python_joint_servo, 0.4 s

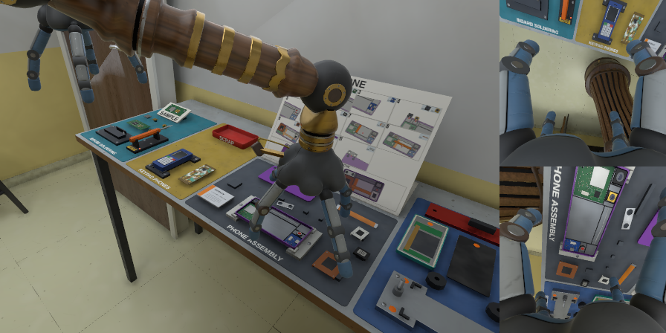R joints -65 58 129 110 -44 -72 -11, 460 -250 50, 0 0 -100, 61 -80 0, 193, tips 0 -106 179, 146 0 157, 0 107 179, -146 0 158. L joints 72 38 -89 123 43 -116 168, 523 267 269, 0 0 -100, 61 -79 0, 195, tips 0 110 179, 110 0 179, 0 -110 179, -110 0 179. Torso joints 577. Camera -20 -267 469, 82 23 -53, 29 -96 3
right.servo_j([-1.141, 1.011, 2.244, 1.917, -0.766, -1.250, -0.196])
right.gripper.move(0.193)
right.move_thumb(0.000, -0.106, 0.179)
right.move_index(0.146, 0.000, 0.157)
right.move_middle(0.000, 0.107, 0.179)
right.move_ring(-0.146, 0.000, 0.158)
left.servo_j([1.252, 0.667, -1.561, 2.151, 0.759, -2.019, 2.929])
left.gripper.move(0.195)
left.move_thumb(0.000, 0.110, 0.179)
left.move_index(0.110, 0.000, 0.179)
left.move_middle(0.000, -0.110, 0.179)
left.move_ring(-0.110, 0.000, 0.179)
torso.move(0.577)

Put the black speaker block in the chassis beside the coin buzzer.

right.servo_j([-1.127, 1.000, 2.238, 1.921, -0.760, -1.263, -0.210])
right.gripper.move(0.161)
right.move_thumb(0.000, -0.092, 0.179)
right.move_middle(0.000, 0.087, 0.179)
right.move_ring(-0.145, 0.000, 0.158)
